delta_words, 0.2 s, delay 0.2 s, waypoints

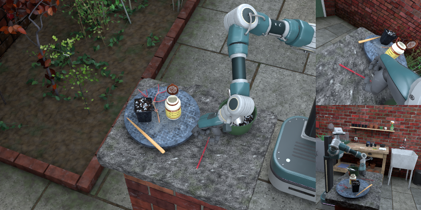R 81 1374 928, -8 98 -20, -93 0 36, 11, tips 17 28 106, 17 65 108, 6 43 74, -10 40 66, -21 39 60. Camera 1416, -6 78 63, 100 7 0

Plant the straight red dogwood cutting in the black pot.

R left 4 down 16 near 4 tipnear 1 cw 1 close 1t500501500i500499500m500501500r499500500l500500499
